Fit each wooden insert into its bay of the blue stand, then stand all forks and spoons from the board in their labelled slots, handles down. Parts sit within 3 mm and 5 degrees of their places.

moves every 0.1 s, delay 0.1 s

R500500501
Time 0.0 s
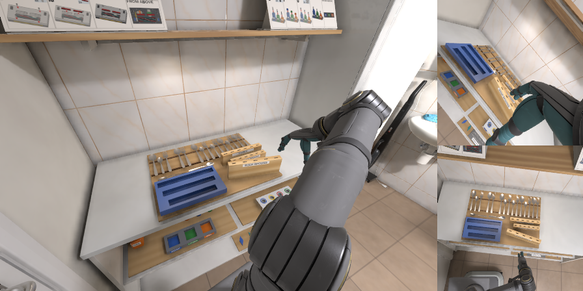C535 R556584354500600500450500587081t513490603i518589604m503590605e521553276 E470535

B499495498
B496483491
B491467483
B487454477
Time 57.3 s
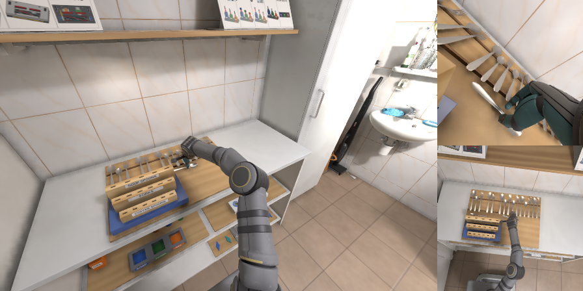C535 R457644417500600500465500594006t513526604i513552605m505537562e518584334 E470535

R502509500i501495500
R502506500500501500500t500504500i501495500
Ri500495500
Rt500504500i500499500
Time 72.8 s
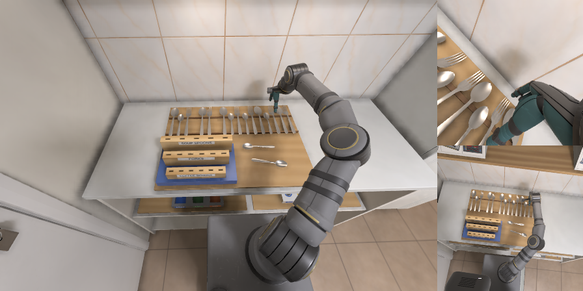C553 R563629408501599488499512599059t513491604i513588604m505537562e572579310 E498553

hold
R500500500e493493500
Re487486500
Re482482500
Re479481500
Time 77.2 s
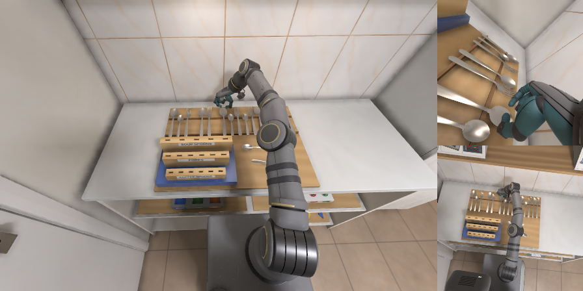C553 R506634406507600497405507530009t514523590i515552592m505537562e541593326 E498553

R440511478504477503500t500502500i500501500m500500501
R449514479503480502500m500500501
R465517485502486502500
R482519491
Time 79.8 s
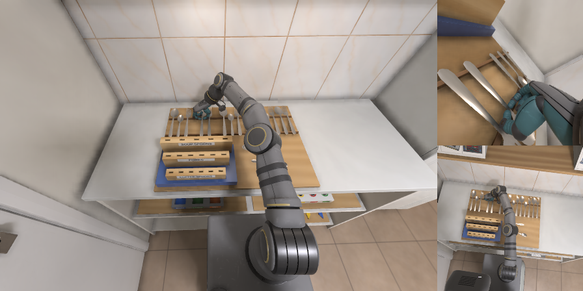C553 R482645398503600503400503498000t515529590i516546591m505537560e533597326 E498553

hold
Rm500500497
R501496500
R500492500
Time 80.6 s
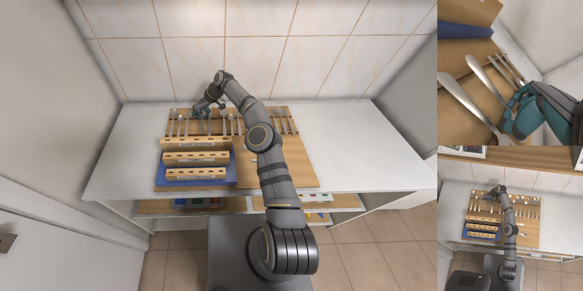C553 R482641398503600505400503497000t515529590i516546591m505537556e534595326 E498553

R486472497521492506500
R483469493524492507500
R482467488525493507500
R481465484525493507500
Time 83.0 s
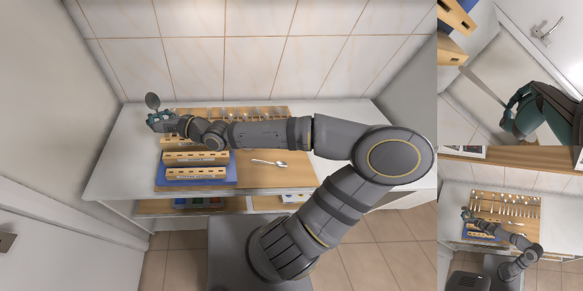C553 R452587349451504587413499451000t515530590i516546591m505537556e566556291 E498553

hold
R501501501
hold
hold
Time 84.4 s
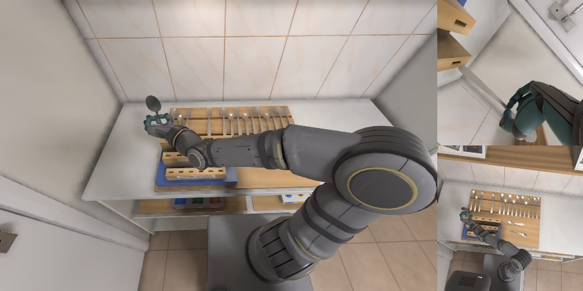C553 R452589349478502598402497479000t515530590i516546591m505537556e549546278 E498553

R500503500500516501500
R501506500
R502507500
R501508500
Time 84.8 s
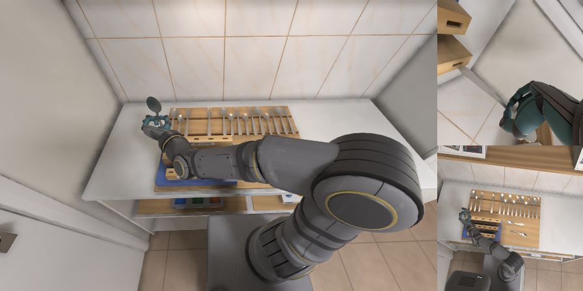C553 R453590349495501600400496495000t515530590i516546591m505537556e539544273 E498553

hold
R501503501
hold
hold
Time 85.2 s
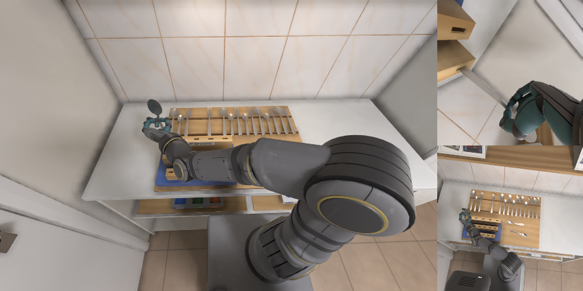C553 R453592349495501600400496495000t515530590i516546591m505537556e537544272 E498553

hold
hold
hold
R501500501
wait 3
R501511501
R501521501501500501500
R501528501
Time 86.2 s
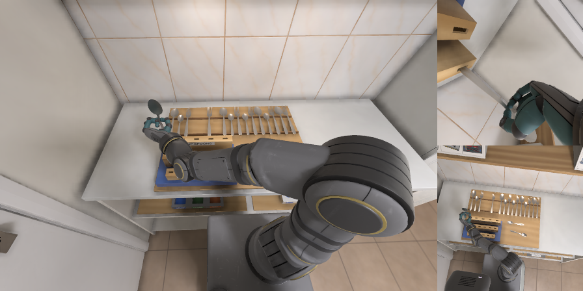C553 R453592349495501600400496495000t515530590i516546591m505537556e536544271 E498553

R500527500502500500500
R501521500502500500500
R501515500
R501508501500500500500
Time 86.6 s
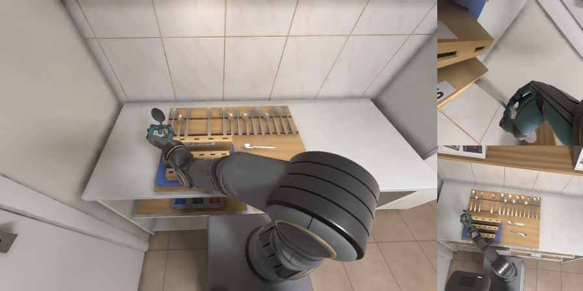C553 R453600349495500600400496495000t515530590i516546591m505537556e524545266 E498553

R501504501498500500500
hold
hold
hold
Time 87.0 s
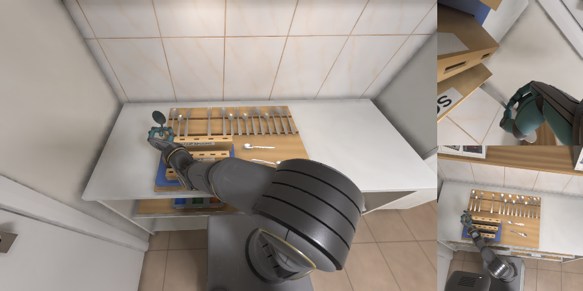C553 R453602349495500600400495495000t515530590i516546591m505537556e521545265 E498553

hold
R501501501499497500500
R501501501500495500500
R501501501500495500500
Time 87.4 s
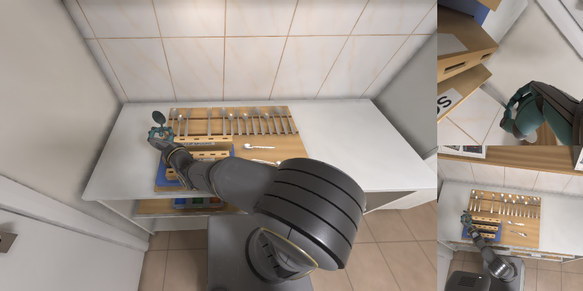C553 R453602349494501600400495494000t515530590i516546591m505537556e522545265 E498553

R501500501500496500500
hold
hold
hold
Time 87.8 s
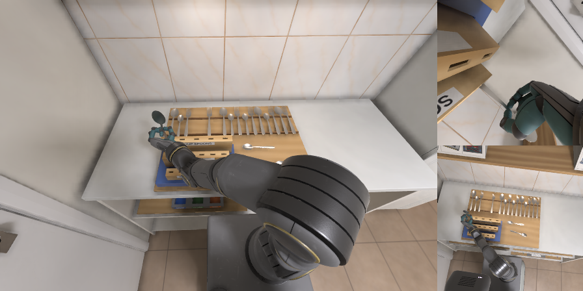C553 R452602349490501599401495490000t515531590i516546591m505537556e522545266 E498553

hold
Rt501502499i500497499
Rt501501500i500499500
Rt500499500i500501500
Rt500498500i500502500
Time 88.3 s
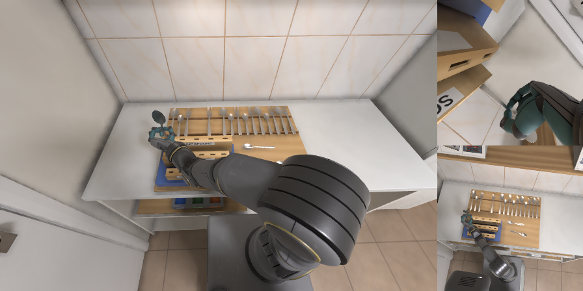C553 R452602349490501599401495490000t515530590i516546592m505537556e523545266 E498553

R501500501t500497500i500503500
Rt500497500i500503500
Rt500497500i499505500m500500503
Rm500500505
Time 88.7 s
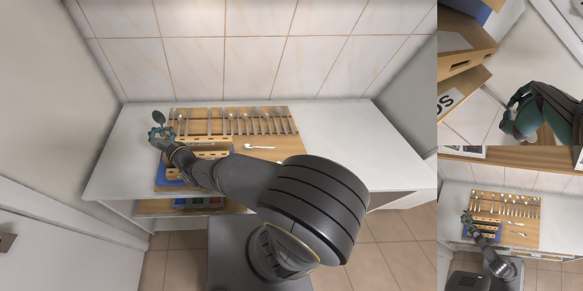C553 R453602349490501599401495490003t514528590i516550592m505537556e523545266 E498553

Rm500500505
Rt500499501m500500504
hold
hold
R501500498
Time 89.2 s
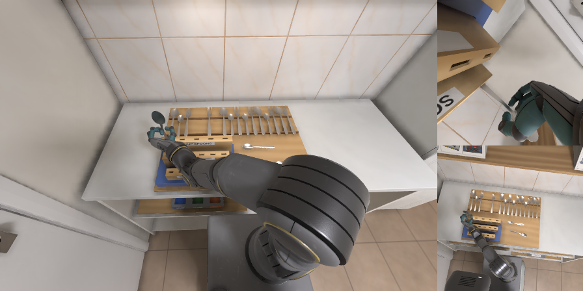C553 R453602349490501599401495490007t514526590i515553592m505536562e523545266 E498553

R501500494
R501500486
R502500481
R502500483
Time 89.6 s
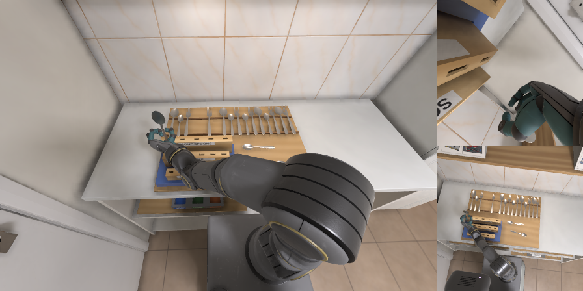C553 R453603347490501599401495490007t514525591i515553592m505536562e524545266 E498553

hold
hold
hold
hold
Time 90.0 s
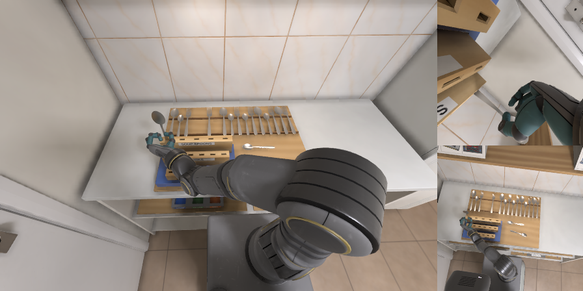C553 R453603343490501599401495490007t514525591i515553592m505536562e528544268 E498553

hold
B500504500
B500516500
B500533500
B500547500
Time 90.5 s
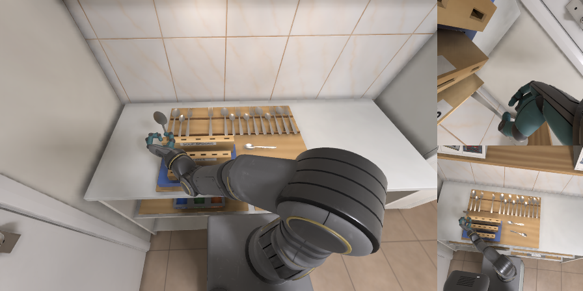C553 R451602343490501599401495490007t514525591i515553592m505536562e527544268 E498553

B500553500
B500551500
B501543500
B501528500
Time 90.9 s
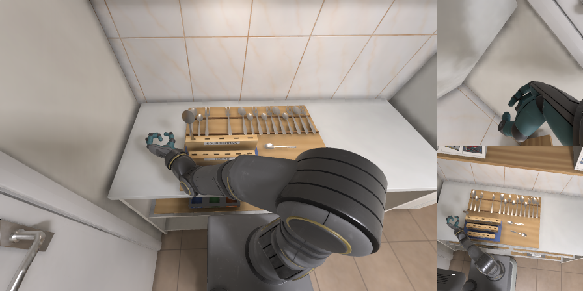C553 R452603342489501599401496489007t514525591i515553592m505536562e530544267 E498553

B500512500
hold
hold
hold
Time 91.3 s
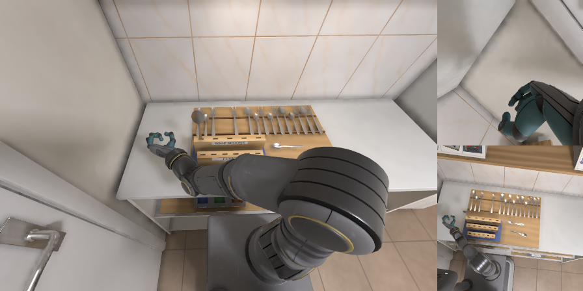C553 R451602346490501599401495490007t514525591i515553592m505536562e526544271 E498553

hold
hold
hold
R502501507496500500500
R502501514492500500500
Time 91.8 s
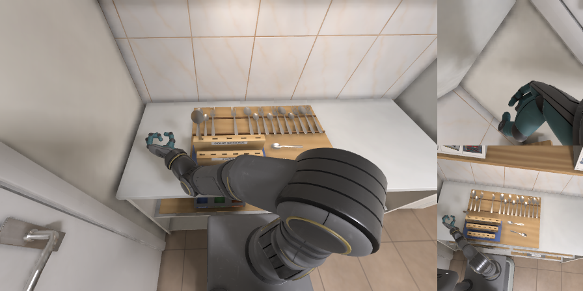C553 R450602346489501599401495489007t514525591i515553592m505536562e526544270 E498553

R501499521485500500500
R499495524480500499500
R499490526476500499500
R500486526474499499500
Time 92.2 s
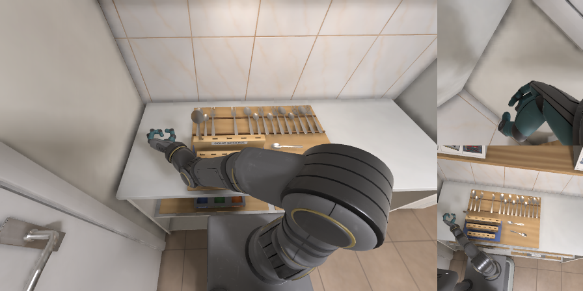C553 R450603351490513599401494490007t514525591i515553592m505536562e528543272 E498553

R501483525474499499500
R503481524473498499500
R505478522473498499500
R508476521473497499500
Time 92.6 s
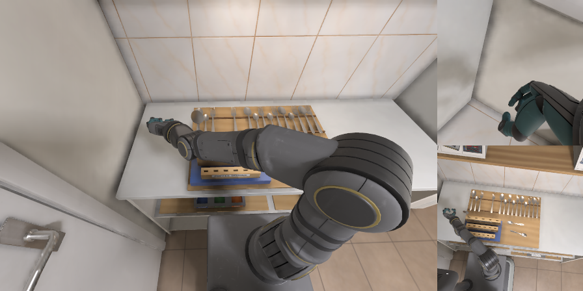C553 R450599358489539592401493491007t514525591i515553592m505536562e536544276 E498553

R512475521473497499500
R517476521473497499500
R522478523474497498500
R526482524474496498500
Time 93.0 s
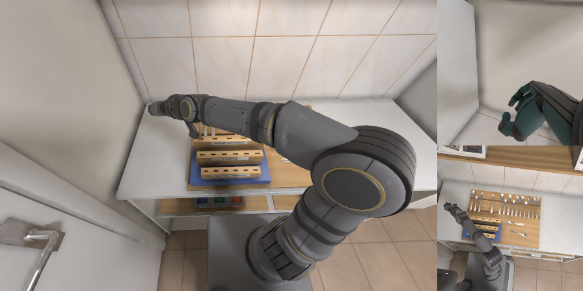C553 R453593364487563577401491491007t514525591i515553592m505536562e540544280 E498553

R530492528474497497500
R533503532473497496500
R534520538473499494500
R532535542474500493500
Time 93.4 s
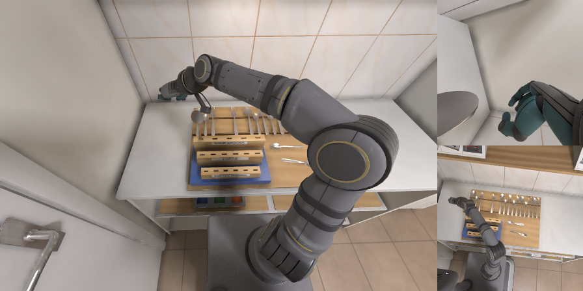C553 R461589371487582556401491490007t514525591i515553592m505536562e542548290 E498553

R527549545475501493500
R521558545477502493500
R515563544479503493500
R510566542480503493500
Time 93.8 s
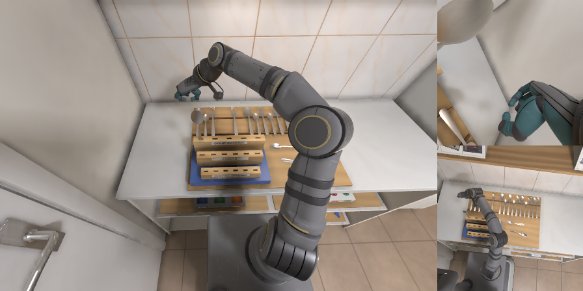C553 R470601384492594532400494492007t514525591i515553592m505536562e542558308 E498553

R506568539482504493500
R503569535483504493500
R501567527487503495500
R500561519491502496500
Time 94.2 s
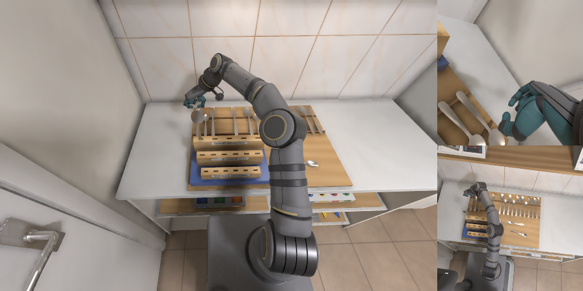C553 R472622395500599512400500496007t514525591i515553592m505536562e533577324 E498553

R501549511
R501536506498501499500
R501521503
hold
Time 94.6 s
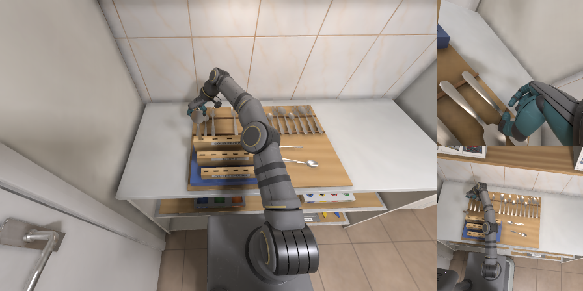C553 R472639400503600503400503497007t514525591i515553592m505536562e525592329 E498553

hold
hold
R501500500
hold
Rt500503500i500497500
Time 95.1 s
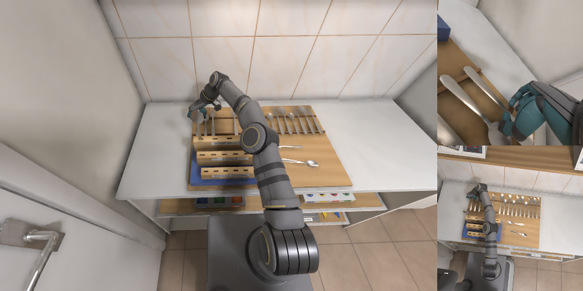C553 R472641400503600503400503498007t514525591i515553592m505536562e525593329 E498553

R501503499t500505500i500495500
R501505498t500505500i500495500
R501505498i500495500
Rt500502500i501495500
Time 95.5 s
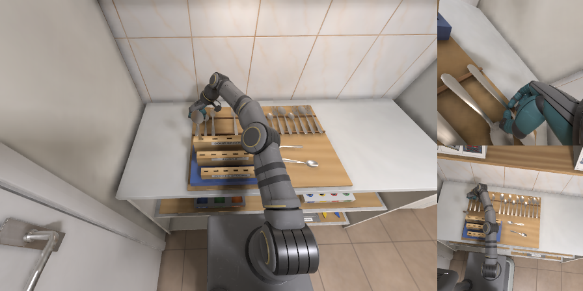C553 R472642400503600503400503498000t514530591i515549592m505536562e526593329 E498553

Rt500498499i500499499
Rt501501498i501497498m500500498
Rm500500497
Rt501504499i501497499
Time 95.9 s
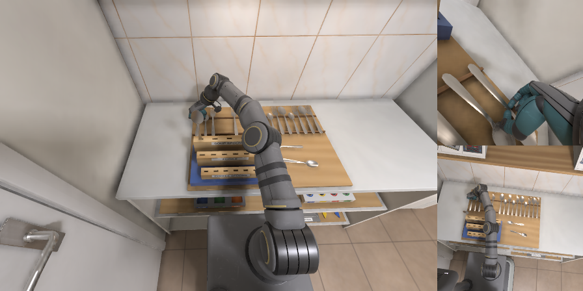C553 R472643400503600503400503498000t514529590i516547591m505537561e527592329 E498553

Ri500497499m500500497
Rm500500497
hold
Rt501502499m500500498
hold
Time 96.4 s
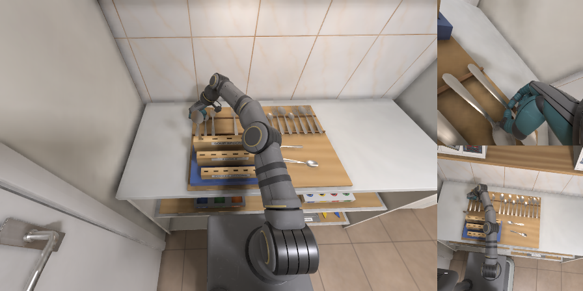C553 R473643400503600503400503498000t515530590i516547591m506537556e527592329 E498553

R501497500
R501493500
R501486500
R500480500
R500475500
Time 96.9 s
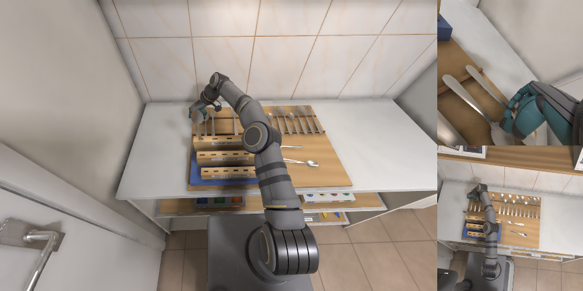C553 R473641400503600503400503498000t515530590i516546591m506537556e526592329 E498553

R500474500
R501480500
hold
hold
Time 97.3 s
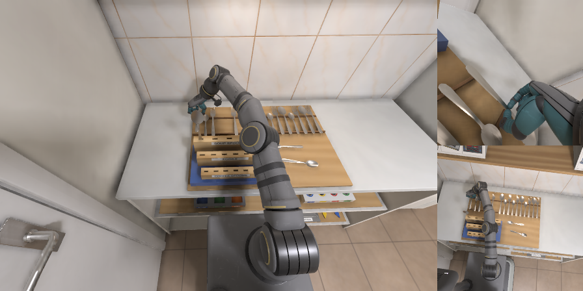C553 R472634400503600503400503498000t515530590i516546591m506537556e524591329 E498553

hold
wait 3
R500499499
hold
hold
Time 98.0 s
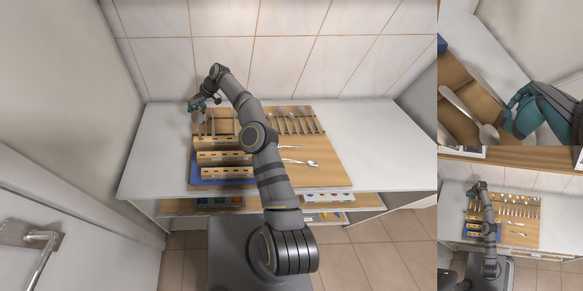C553 R473633400503600503400503498000t515530590i516546591m506537556e524591329 E498553

R501499499
hold
hold
hold
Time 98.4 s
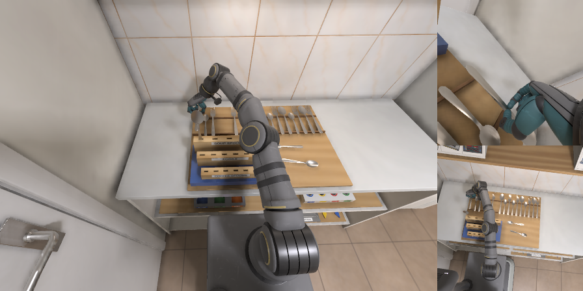C553 R473633399503600503400503498000t515530590i516546591m506537556e525590329 E498553

hold
B500499500
B500493500
B500480500
B500466500
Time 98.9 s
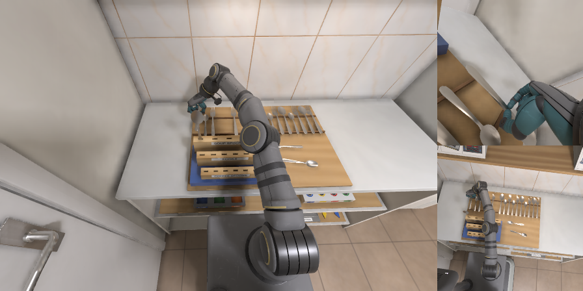C553 R473633399503600503400503498000t515530590i516546591m506537556e526590329 E498553

B500453500
B500444500
B500438500
B500436500
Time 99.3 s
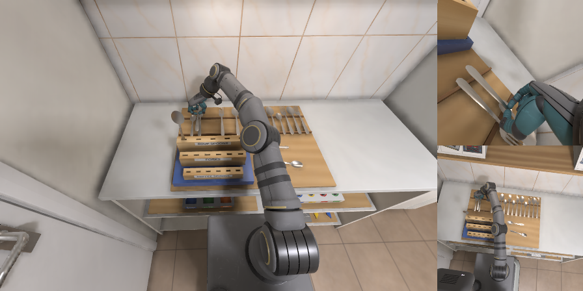C553 R482637394503600503400503497000t515530590i516546591m506537556e535593323 E498553

B500437500
B499443500
B499452500
B500464500
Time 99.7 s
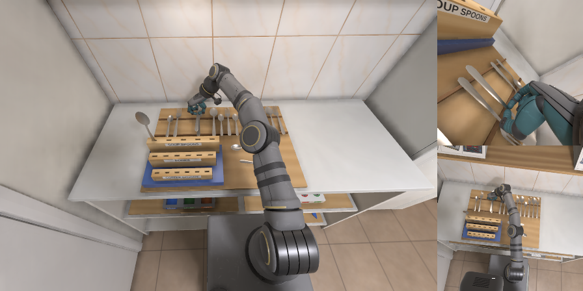C554 R480636392503600503400503497000t515530590i516546591m506537556e532592321 E498553

B500478500
hold
hold
hold
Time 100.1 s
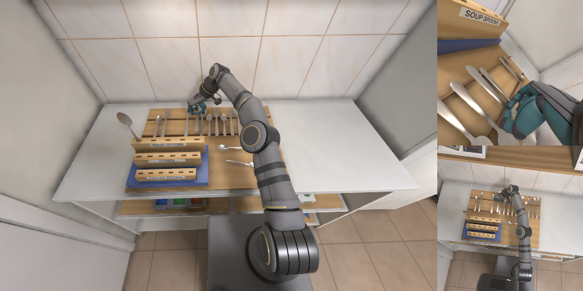C552 R476632398503600503400503498000t515530590i516546591m506537556e527588327 E498553

hold
hold
hold
R494490498503499501500
